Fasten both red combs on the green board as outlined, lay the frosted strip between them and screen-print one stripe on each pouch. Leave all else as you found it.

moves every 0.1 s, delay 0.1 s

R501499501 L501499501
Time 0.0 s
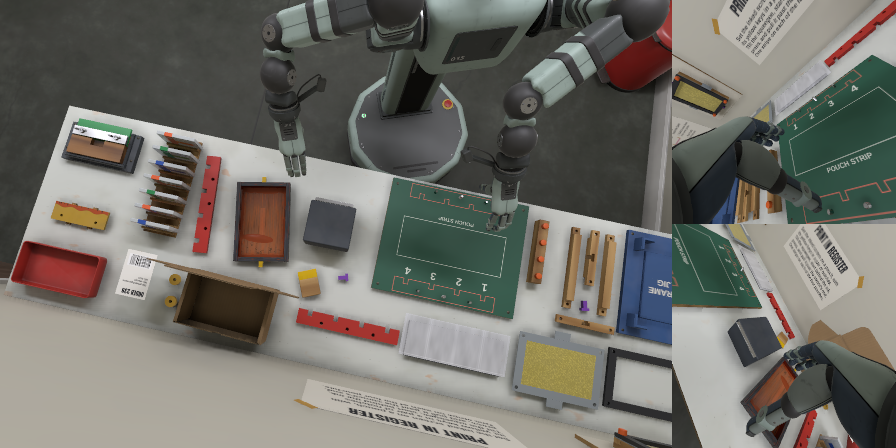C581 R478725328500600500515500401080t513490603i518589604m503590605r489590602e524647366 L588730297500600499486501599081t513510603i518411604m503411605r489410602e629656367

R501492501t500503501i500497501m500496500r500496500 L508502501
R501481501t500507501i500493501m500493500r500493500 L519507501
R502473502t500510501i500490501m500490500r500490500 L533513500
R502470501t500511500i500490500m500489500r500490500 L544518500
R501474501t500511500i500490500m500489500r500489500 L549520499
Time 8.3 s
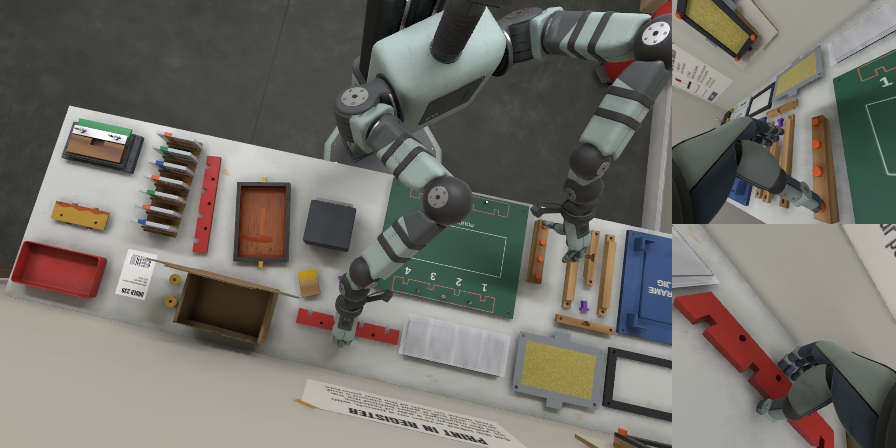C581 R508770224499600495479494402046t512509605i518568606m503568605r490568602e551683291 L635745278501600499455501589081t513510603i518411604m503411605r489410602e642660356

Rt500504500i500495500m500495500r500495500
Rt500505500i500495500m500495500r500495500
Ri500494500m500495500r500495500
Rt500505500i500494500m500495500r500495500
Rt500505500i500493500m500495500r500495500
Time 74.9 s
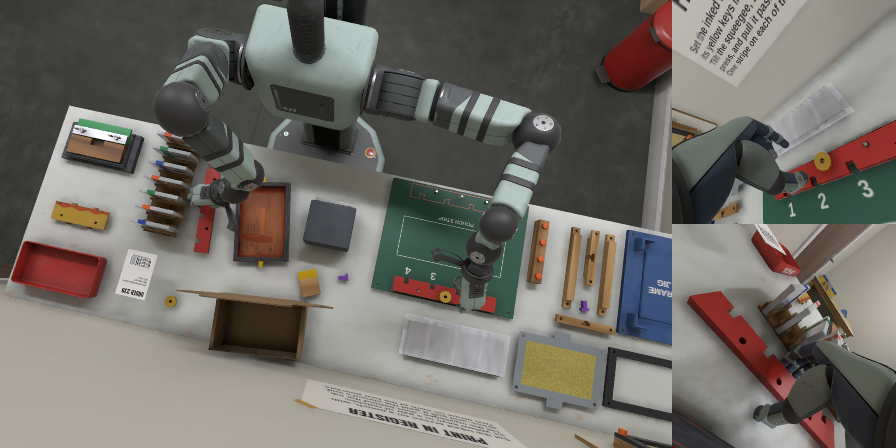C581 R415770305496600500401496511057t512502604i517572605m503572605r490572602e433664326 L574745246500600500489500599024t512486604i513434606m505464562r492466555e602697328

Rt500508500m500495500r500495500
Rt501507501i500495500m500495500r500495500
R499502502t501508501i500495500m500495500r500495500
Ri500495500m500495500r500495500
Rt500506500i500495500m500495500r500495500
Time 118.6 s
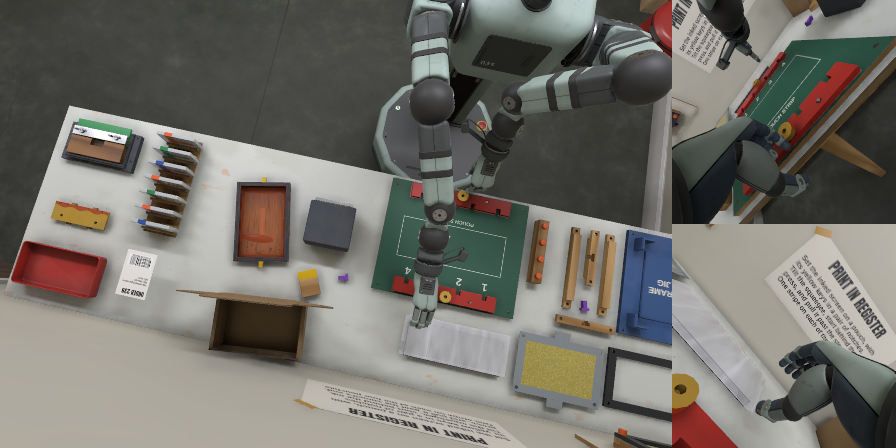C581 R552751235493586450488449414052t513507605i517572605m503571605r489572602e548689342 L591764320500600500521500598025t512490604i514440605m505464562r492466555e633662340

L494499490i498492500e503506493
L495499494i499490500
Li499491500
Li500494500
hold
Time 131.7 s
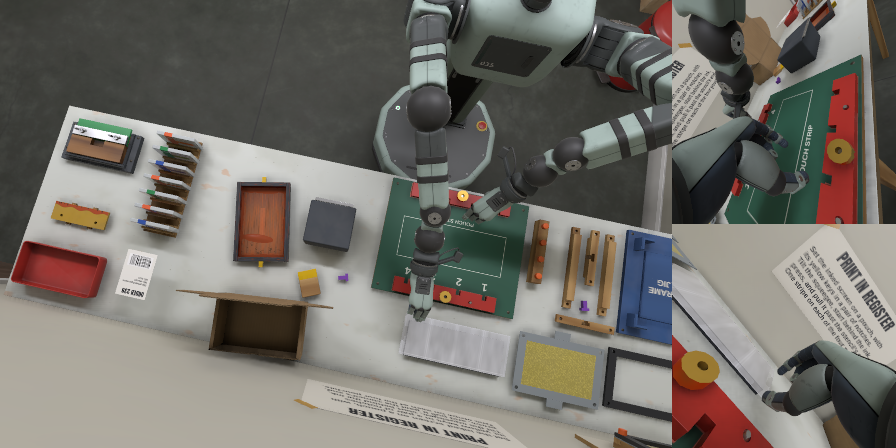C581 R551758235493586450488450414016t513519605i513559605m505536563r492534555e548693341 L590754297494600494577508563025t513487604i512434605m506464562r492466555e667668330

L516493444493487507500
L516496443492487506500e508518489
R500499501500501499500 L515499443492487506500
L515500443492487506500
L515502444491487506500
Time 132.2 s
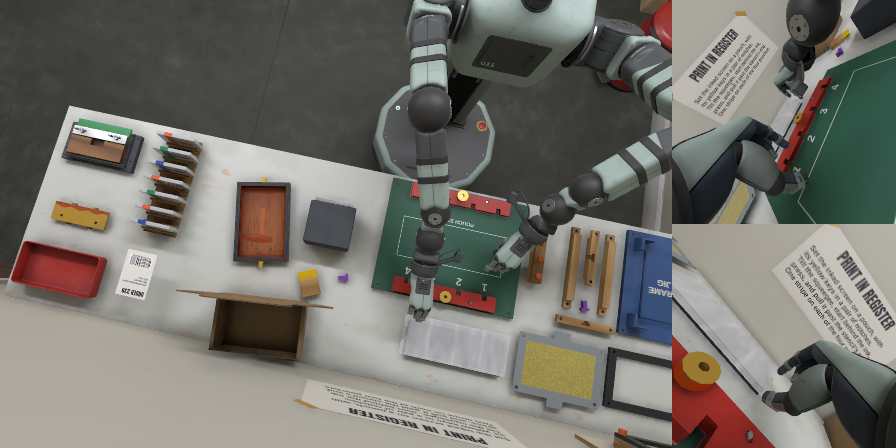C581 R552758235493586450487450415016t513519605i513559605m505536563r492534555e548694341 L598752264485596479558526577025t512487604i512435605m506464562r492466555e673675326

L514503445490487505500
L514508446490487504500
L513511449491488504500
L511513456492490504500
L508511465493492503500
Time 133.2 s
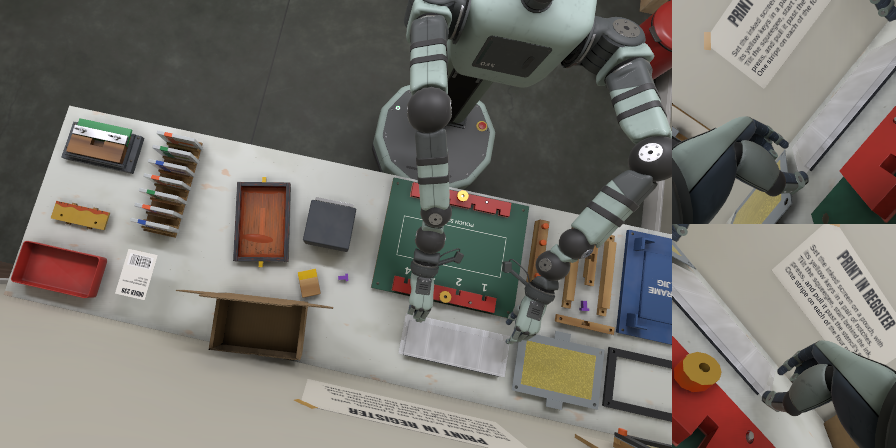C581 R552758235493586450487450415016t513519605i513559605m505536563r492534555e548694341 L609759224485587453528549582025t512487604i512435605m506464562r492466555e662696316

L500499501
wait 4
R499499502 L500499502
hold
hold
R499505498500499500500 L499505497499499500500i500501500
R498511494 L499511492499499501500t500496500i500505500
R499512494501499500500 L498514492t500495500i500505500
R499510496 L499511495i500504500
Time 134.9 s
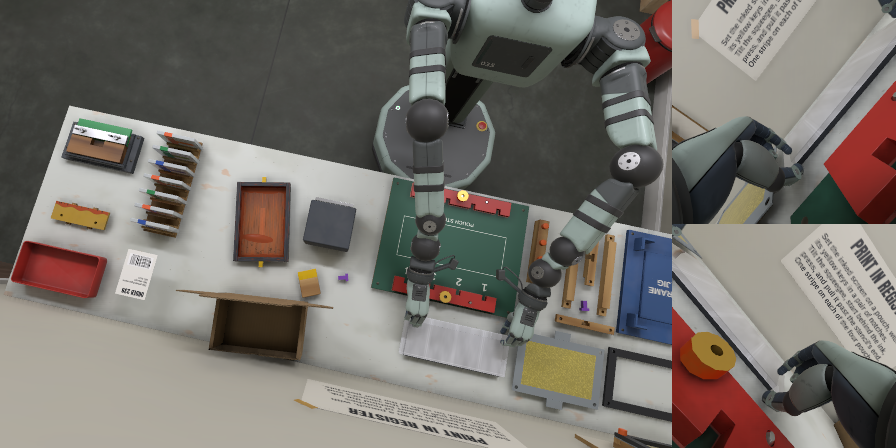C581 R550765231493587451488451414016t513519605i513559605m505536563r492534555e549703339 L608767219485586452526550582007t513476603i513448604m506464561r492466554e658705315

R498499496 L498499495t500504501
R499499498
L500498501t500502500
hold
hold
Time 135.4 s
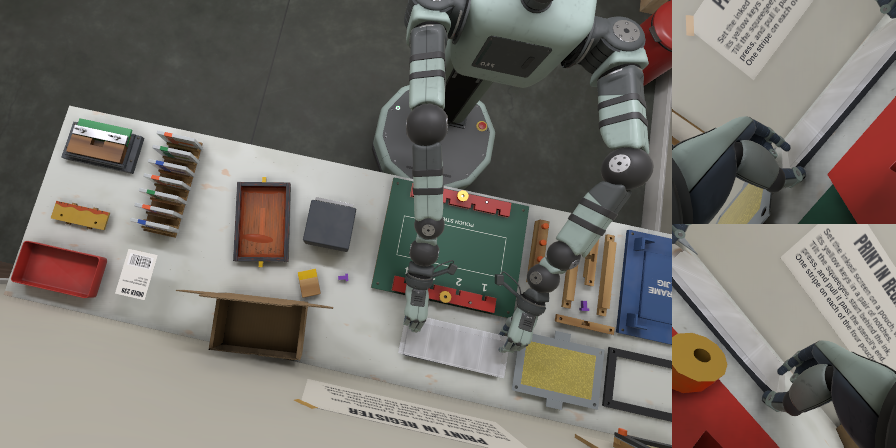C581 R550765228493587451488451414016t513519605i513559605m505536563r492534555e550707338 L608767216485587452526550582017t513481604i513440606m506463562r492466555e655707315

R500497502499500500500t500503500i499498500 L500497500t500498500i500503500
R500495501t500506500i500495500 L500495499t500495500i500506500
R500493500i500495500 L500494500i500506500
R500492500t500505500i500495500 L500492500t500495500i500506500
R499491500t500505500i500495500 L500492499t500496500i501506500
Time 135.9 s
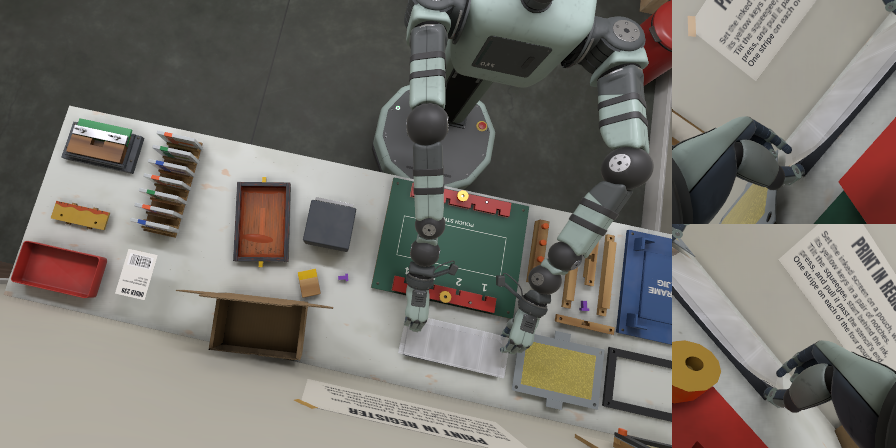C581 R550764228493587450488450414009t513524605i513555605m505536563r492534555e550707338 L608765215485587452526550582010t513477604i513446606m506463562r492466555e655707315

R499491500t500505500i500495500 L499492499t500496500i501506500
R499492500t500505500i501494500 L499493500t500496500i501506500
R499494500t500505500i501494500 L500493500t500496500i501506500
R500494500t500505500i501494500 L500493500t500496500i501506499
R500495501t500505500i501494500 L500494500t500496500i501507498
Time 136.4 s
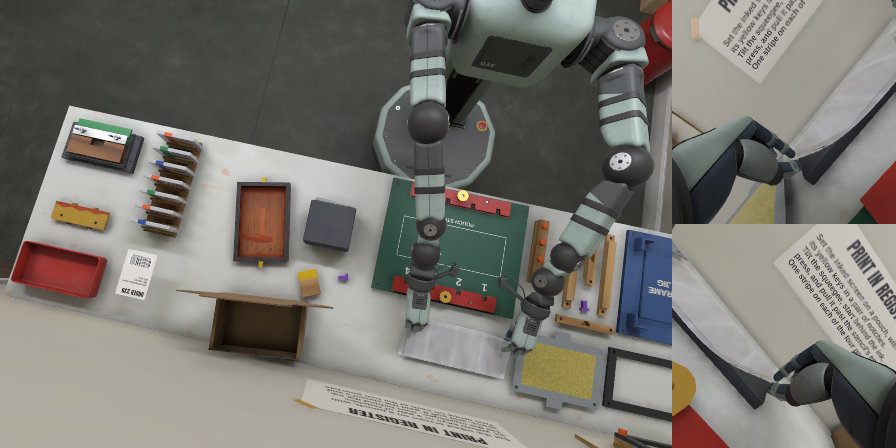C581 R550760227493587450488450414000t513531605i514547606m505536563r492534555e550705338 L607762214485587452526550582000t513471604i514454606m506463562r492466555e655705315

Rt500506500i501494499 Lt500496500i501506498
Rt500506499i501493498 L500498502t500495500i500503499
Rt500507499i500496499 Lt500494499
Rt501508497i501492497m500500499 Lt500493500
Rt501512496i502488496m500500497r500500498 L500499502i500501500
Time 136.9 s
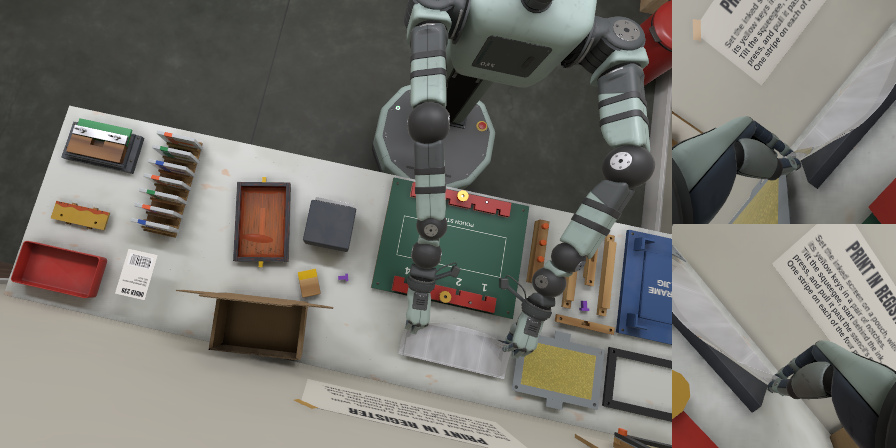C581 R550759226493587450488450414000t512534606i514544606m505536563r492534555e550705338 L607761214485587452526550582000t513468605i514456605m506463562r492466555e654705315

Rt501515494i502485494 Lt501492497i501506498r500500499
Rm500500497r500500497 Lt501487495i502513496m500500497r500500498
Rm500500497 Lt502483494i503517493r500500497
Rt503509496i495492496r500500498 Li503515494
R500498502m500500497r500500498 L500498502m500500497r500500498
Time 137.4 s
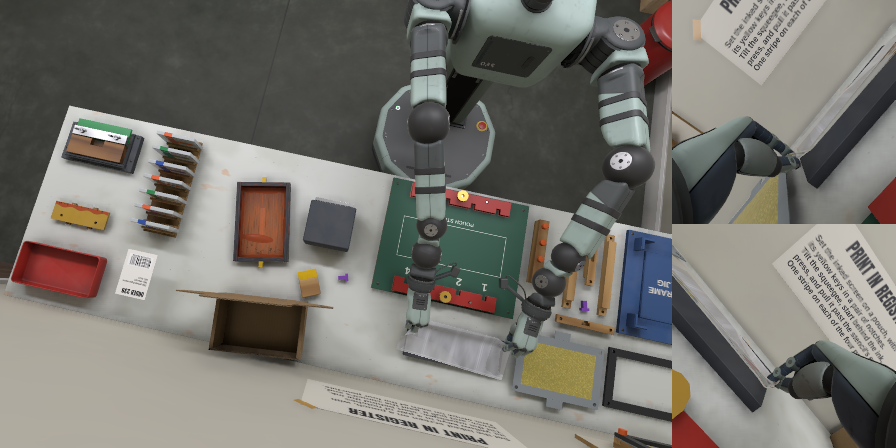C581 R550759226493587450488450414000t509542602i520537604m505537559r492534552e550705338 L607761214485587452526550582000t513467606i514456606m506463560r492466553e654705315

R500489502t505506498r500500498 L501489502r500500498
R499477502i501492496m500500498r500500498 L501477502m500500497r500500498
R499468502m500500498r500500498 L500469502m500500497r500500498e502487502
R499466503i501493497r500501498 L499467502r500500498e500487502
R499466505m500500498 L500466504m500500498r500499498e502484503
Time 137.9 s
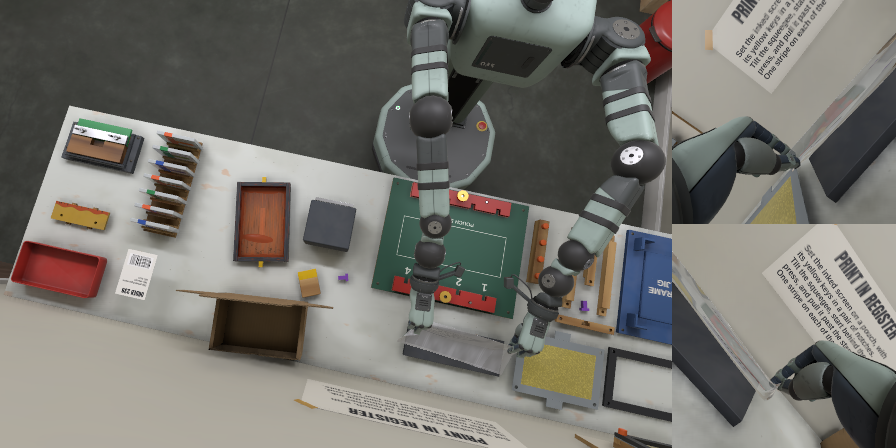C581 R550749226493586450488450414000t506542602i516536603m505537556r492534549e550700339 L607751214484586452526550582000t513466606i514455606m506463555r492466550e656700315

R499468508m500500498 L500467509500500499500m500500498r500499498
R498473520t507509498i500493496m500500498r499501499 L499473520
R497479533m500500498 L499480533m500499499r500499499
R498487542r500501499 L499488542r500499499
R498495546i501493497 L499495545
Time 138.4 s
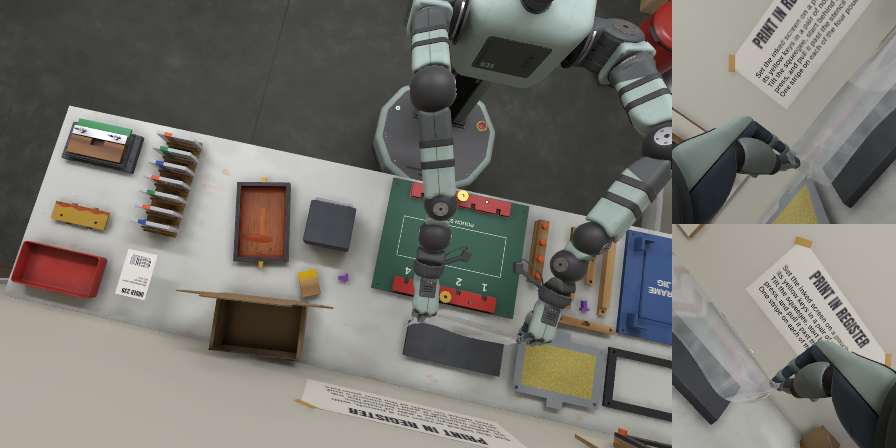C581 R549735236494586450488450414000t505541603i516535602m505538555r491536547e546681345 L607737224485586452527550582000t513466606i514456606m506462553r492465548e662686319

R497500547 L499500545501499500500r500499499
R497501546 L499501545e516487509
R497500546 L499500546
R498499546 L499500546
R498501544t509511497 L499502543
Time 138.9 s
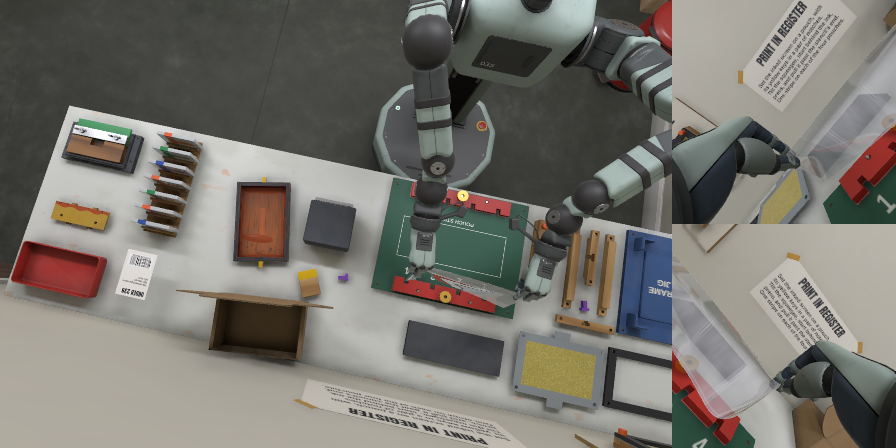C581 R548735261494586450488449415000t505540603i515535603m505539555r492536547e540663358 L606737249485586452526550582000t513466606i514456606m506462553r492464547e672675326

R498505540e490489515 L499505539
R498513528e492499505 L499512527
R498521514 L500521514
R500525507t509512497i501493497 L501525507
R501524506 L501524505
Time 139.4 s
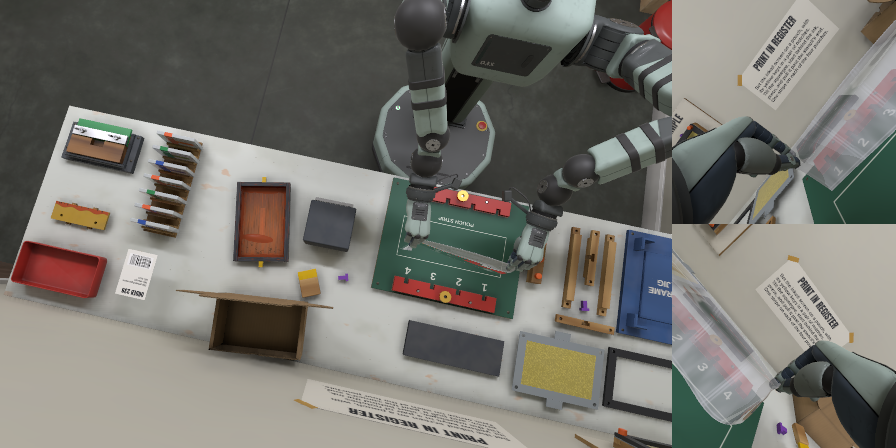C581 R548742276494586450488450414000t505540603i515534602m505539555r492536547e537659364 L605743264485586452527550582000t513466606i514456606m506462553r492464547e672673327

R501520508 L502520507
R502516510t509513496i501494497m501499499 L503516510
R502514512 L503514512
R502513512t509513496 L503514512
R502512512m500499499 L503513511
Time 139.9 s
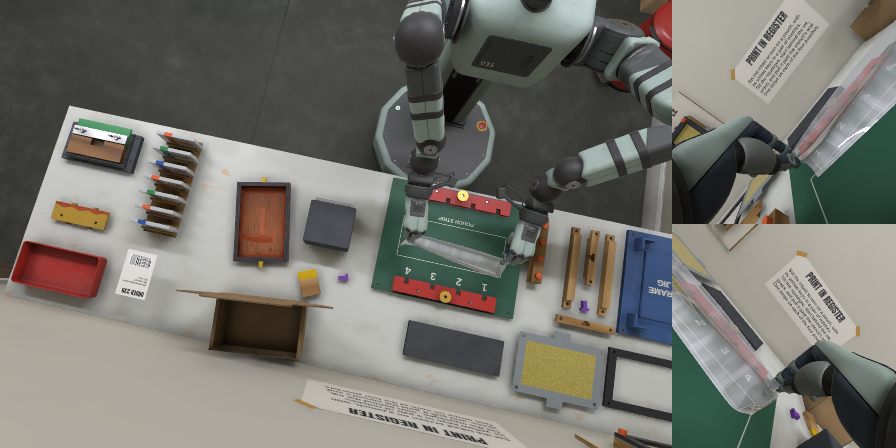C581 R549751280494586450488450414000t505540604i516533602m505540555r492536547e537663359 L606753268485586452527550582000t513466606i514456606m506462553r492464547e671677324

R502510511 L503511510
R502509511 L503510510
R502509510 L503509510
R502509510 L502509509e501508496
R502508509 L502508508
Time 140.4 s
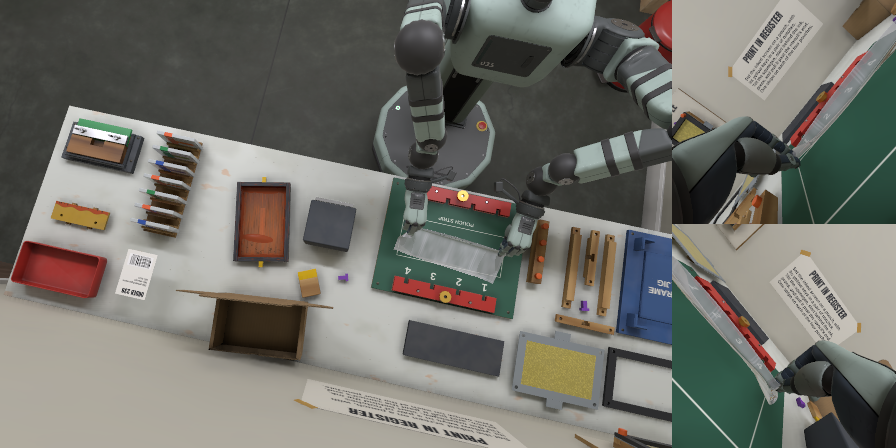C581 R550757286494586450488450414000t505540603i516533602m505540555r492536547e537666357 L607759274485586452527550582000t513466606i514456606m506462553r492464547e670680323

R501505506 L502505506
L501502503
hold
hold
hold
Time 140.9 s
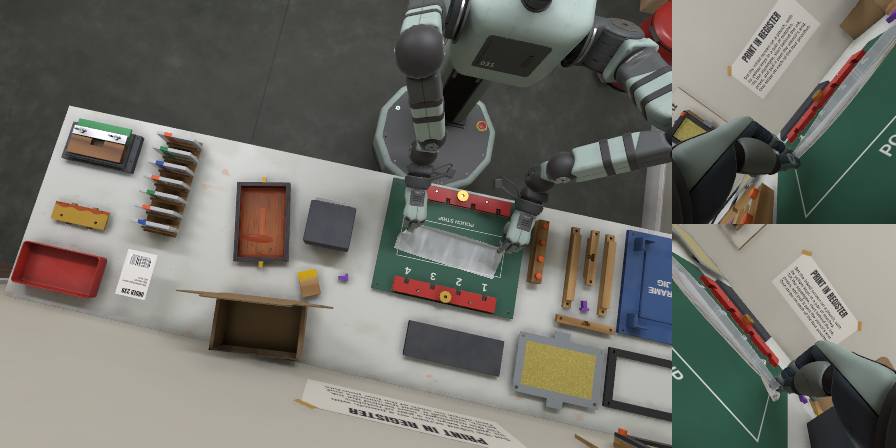C581 R550759288494586450489450414000t505540603i516533602m505540555r492536547e538667356 L607761276485586452527550582000t513466606i514456606m506462553r492464547e670682322

hold
hold
hold
hold
hold
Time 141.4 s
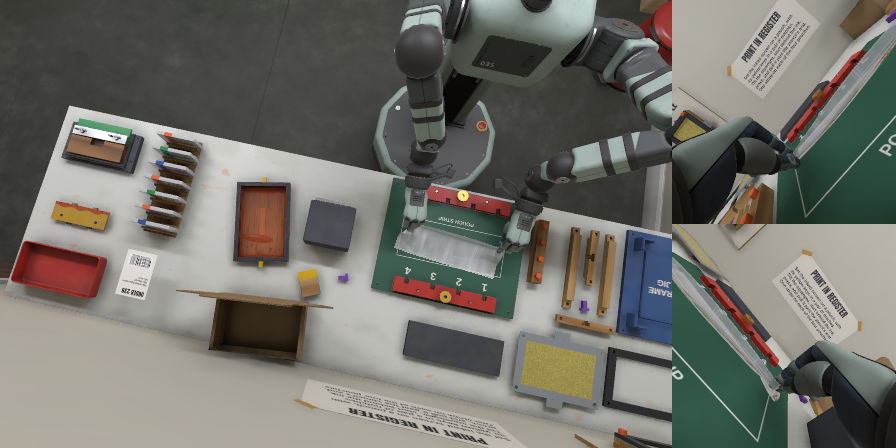C581 R550759288494586450489450414000t505540603i516533602m505540555r492536547e538667356 L607761276485586452527550582000t513466606i514456606m506462553r492464547e670682322

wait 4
R501502498500498500500 L503502502500497500500
R503503495500495500500 L505504503500495500500
R503504494500495500500 L505504504500495500500
R502503494500496500500 L505503504500495500500
R502501497500497500500
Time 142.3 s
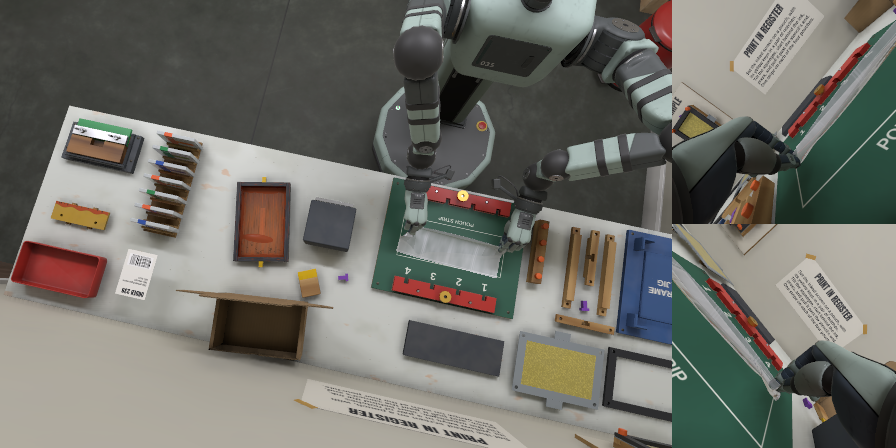C581 R551761286496587450493450414000t505540603i516533602m505540555r492536547e537668355 L609762277487586451522550584000t513466606i514456606m506462553r492464547e669685321

hold
hold
hold
R499499500 Lt501484495
Rt509505499i500502500m500498501r500499502 L500500501t500491497i501509497m500501502r500501502
Rt508490501i498515503m500499502r500499504 Lt500505499i500495500m500502506r500502505
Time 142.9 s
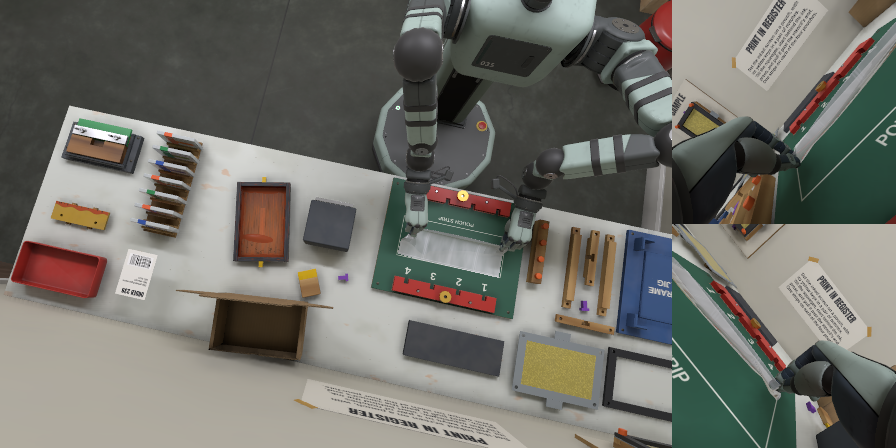C581 R552761285497587450495450414000t505540603i516533602m505540555r492536547e537668355 L610763277489586451520550584000t513466606i514456606m506462553r492464547e667686320

Rt508482501i497525503m500498505r500500506 Lt500514499i499486500m500500506r500501506
Rt508478501i497528504r500500506 Lt500515498i499483499m500501506r500500506
Rt509479500i497525502r500499504 Li499487498m500500505r500501504
Rt502491500i499508500m500500502r500499503 Lt500505500i500494499m500500502r500501503
Rt500498500i499500500 Li500499500m500500501
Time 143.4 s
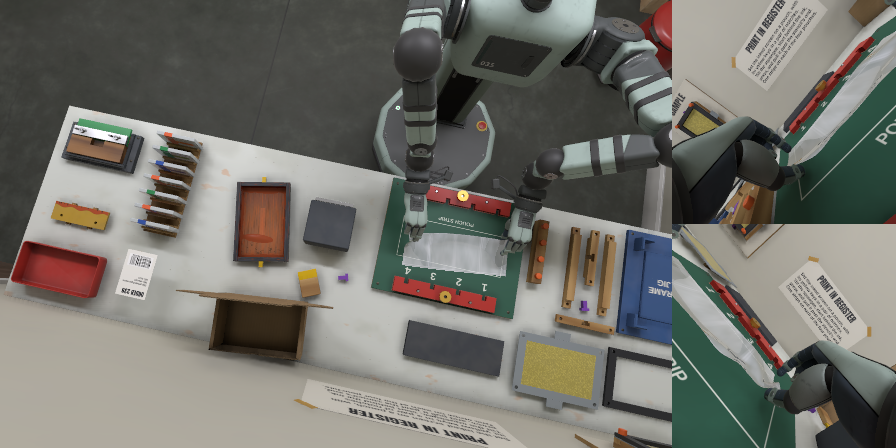C581 R551761285497587450495450414015t513521604i513560605m505537560r492535554e537668355 L610763277489586451520550584015t513480604i513442605m506464561r492465554e667686320

R501499501i500496500m500499502 L500499502
R502499505m500500501 L501499506
R502499509m500500501 L501499510
R502499511m500500501 L501499512
R503498511 L502499512
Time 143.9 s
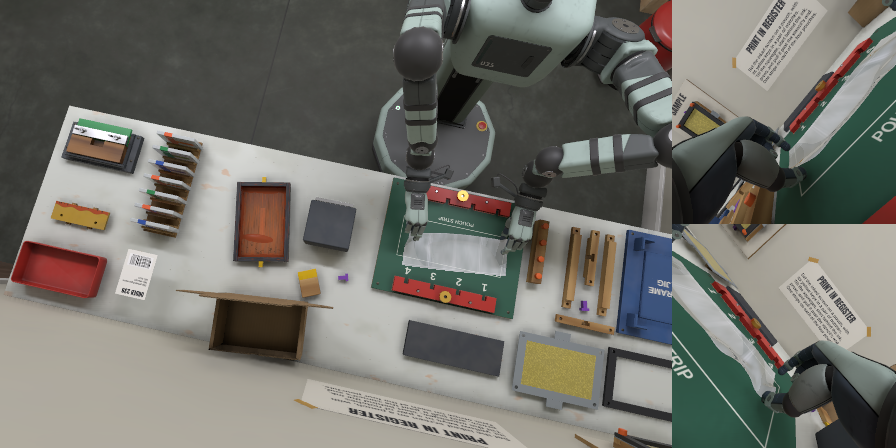C581 R552761286497587450495450414017t513518604i512560605m505537562r492534555e537668355 L610763279489586451520550584017t513481605i513440605m506464562r492466556e667686320

R503497511 L502497511
R502493509 L502493510e490492502
R501485507 L501484507e490481507
R500478504 L500477504e499478510
R501479503 L500479504
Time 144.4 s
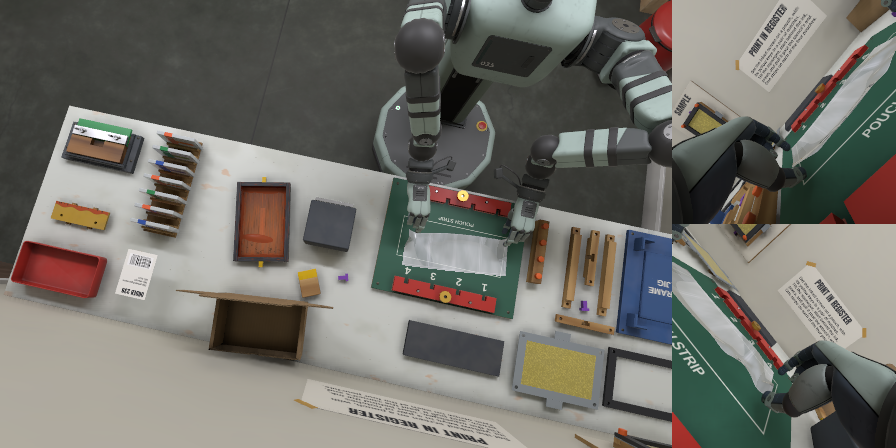C581 R553758291497587450495450414017t513518604i512560605m505537562r492534555e537664358 L611760283488586451520550584017t513481605i513440605m506464562r492466556e663683321

R501484502 L501485503
R500492500 L500492501
R500498500
hold
hold
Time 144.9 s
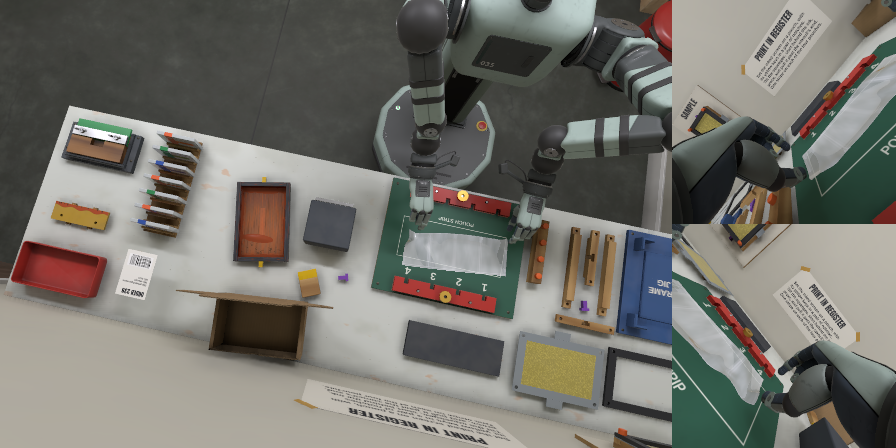C581 R553751291497587450495450414017t513518604i512560605m505537562r492534555e537659363 L611753284489586451520550584017t513481605i513440605m506464562r492466556e664677323

R507502491502499500500
R514506478504499500500
R519510468506499500500 L501500501
R521511464507499501500
R520510467506499500500
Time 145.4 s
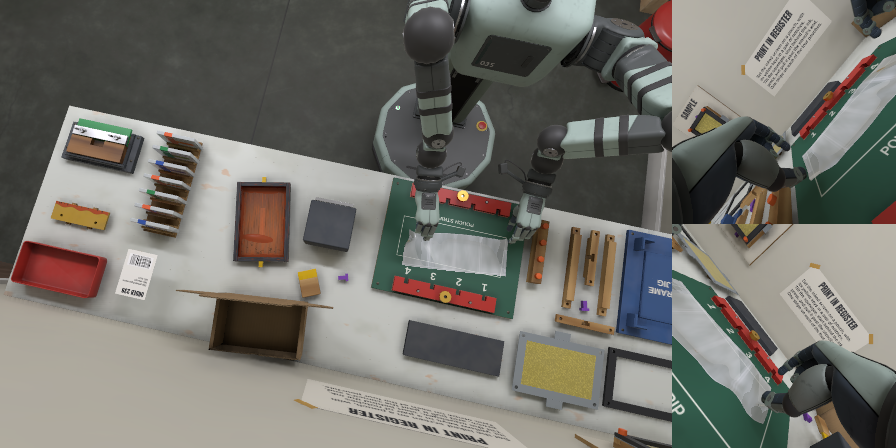C581 R558754283498589455496455411017t513518604i512560605m505537562r492534555e542663359 L611753284489586451520550584017t513481605i513440605m506464562r492466556e664677323

R516508475505499500500
R510508486503499500500
R504509494
R501510498
R500510500
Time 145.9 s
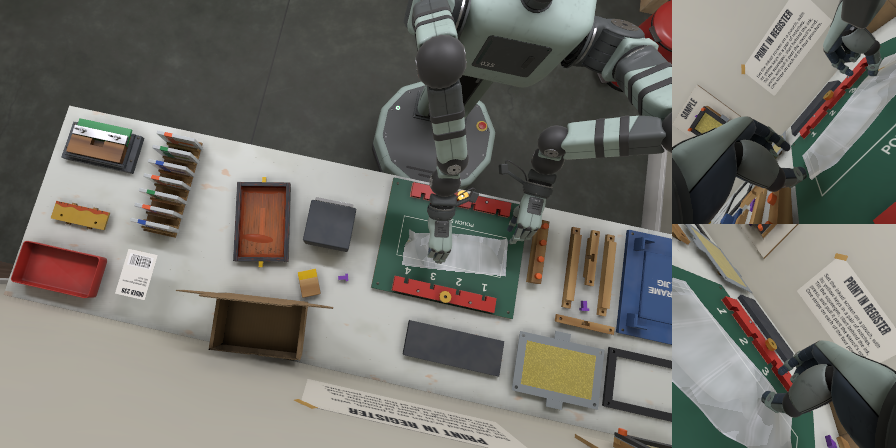C581 R565759271498593462498462407017t513518604i512560605m505537562r492534555e548670352 L612753284489586451520550584017t513481605i513440605m506464562r492466556e665677323

R500510501
R500508501
R500504501
hold
hold
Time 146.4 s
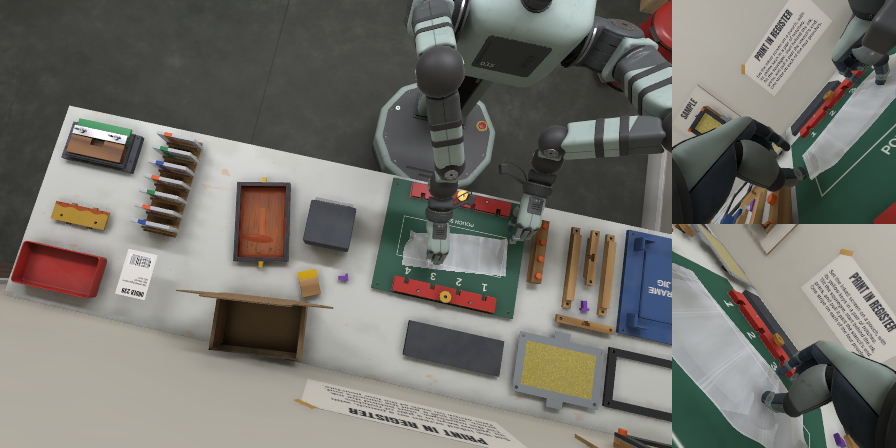C581 R565764271498593462498462407017t513518604i512560605m505537562r492534555e548673350 L611753284489586451520550584017t513481605i513440605m506464562r492466556e665677323

hold
R500500502
R500501502501499499500
R500502502
R499501501
Rt500499501
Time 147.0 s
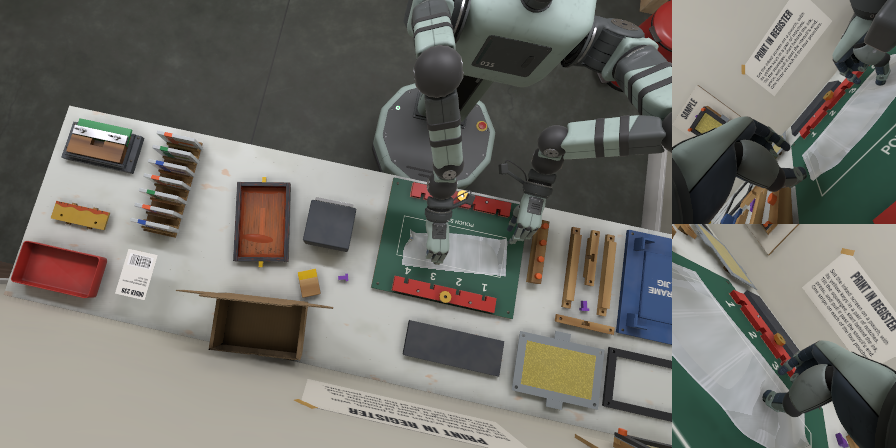C581 R565764271500593463498463407015t513520604i512560605m505537562r492534555e547673350 L611753284489586451520550584017t513481605i513440605m506464562r492466556e665677323

hold
R499500501t499498501
R499500503500502500500
R498500504
R498499505499502500500t499497500
R498499505499502500500
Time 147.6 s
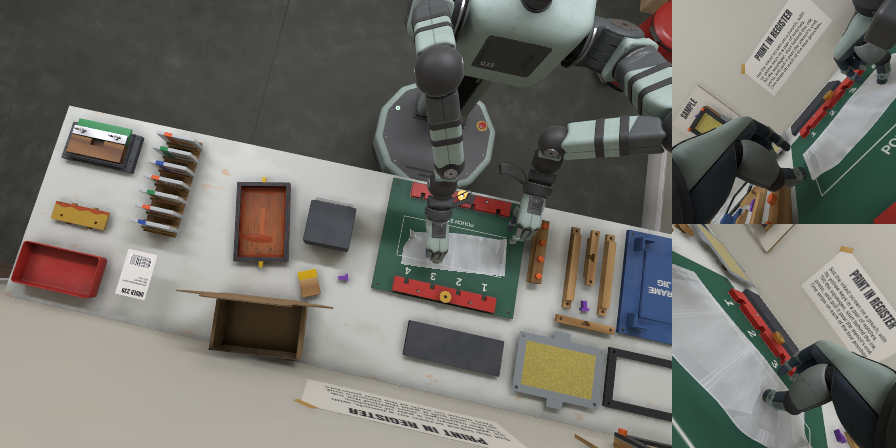C581 R565764272499593463496463407015t513521605i512560605m505537562r492534555e547673350 L612753284489586451520550584017t513481605i513440605m506464562r492466556e665677323

R499500504500502500500t499497500
R499500504500502500500t500497500
R499500505500502501500
R498500505500502501500
R498499504500502500500
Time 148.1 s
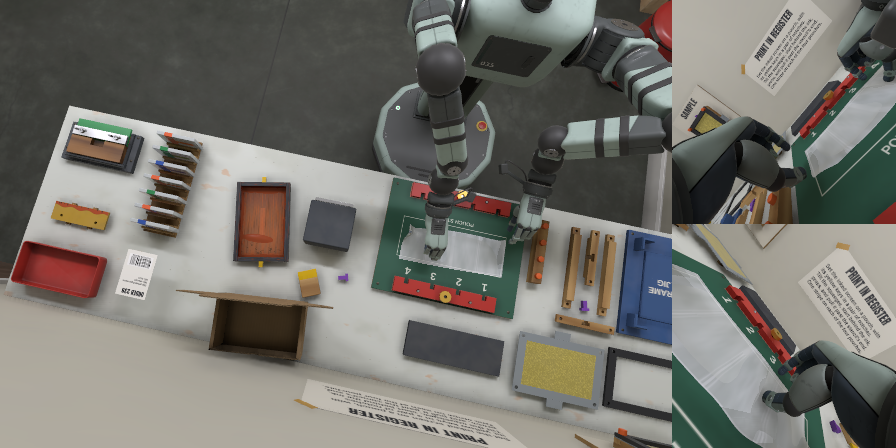C581 R564764274497593463493463407016t513519604i512560605m505537562r492534555e548672350 L612753284489586451520550584017t513481605i513440605m506464562r492466556e665677323

R498499504500502500500
R499500504500502500500
R499500504500502500500
R499499505500502500500
R499499504500502500500
